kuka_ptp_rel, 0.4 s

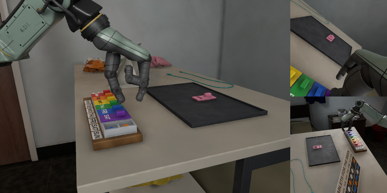R joints 41 9 108 25 -89 -39, 516 -251 84, 0 0 -100, 100 7 0, 14, tips 19 33 148, 20 79 151, 9 53 79, -14 50 70. Torso joints 699. Base. Camera 448 -745 230, 20 94 -29, 98 -22 -3

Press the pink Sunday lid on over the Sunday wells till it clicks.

PTP_REL {A1 -10.15, A2 6.52, A3 -6.45, A4 -4.86, A5 3.39, A6 8.24}
GRIP(16.2)
SET_middle({middle_x -0.9, middle_y 0.0, middle_z 5.7})
SET_ring({ring_x 0.0, ring_y -1.1, ring_z 5.5})
